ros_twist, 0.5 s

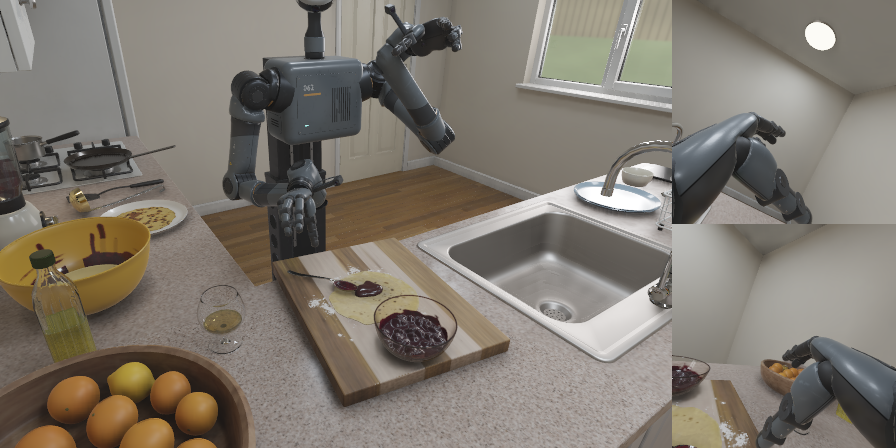R 556 -316 166, 69 -24 -68, 41 -64 64, 96, tips 17 -13 122, 29 106 123, 6 107 125, -13 40 67. L 563 -29 549, 55 -81 -21, -81 -47 -36, 96, tips 17 13 122, 29 -106 124, 6 -107 125, -18 -107 121. Camera 1288 -695 602, -76 48 -45, 53 85 1

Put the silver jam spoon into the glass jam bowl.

right_twist: {linear: {x: -0.032, y: 0.061, z: -0.088}, angular: {x: 0.58, y: 0.07, z: -0.24}}
right_gripper: {position: 0.096}
right_thumb: {thumb_x: 0.000, thumb_y: 0.000, thumb_z: 0.000}
right_index: {index_x: 0.000, index_y: 0.000, index_z: 0.000}
right_middle: {middle_x: 0.000, middle_y: 0.000, middle_z: 0.000}
right_ring: {ring_x: 0.000, ring_y: 0.000, ring_z: 0.000}
left_twist: {linear: {x: 0.000, y: 0.000, z: 0.000}, angular: {x: 0.00, y: 0.00, z: 0.00}}
left_gripper: {position: 0.096}
left_thumb: {thumb_x: 0.000, thumb_y: 0.000, thumb_z: 0.000}
left_index: {index_x: 0.000, index_y: 0.000, index_z: 0.000}
left_middle: {middle_x: 0.000, middle_y: 0.000, middle_z: 0.000}
left_ring: {ring_x: 0.000, ring_y: 0.000, ring_z: 0.000}
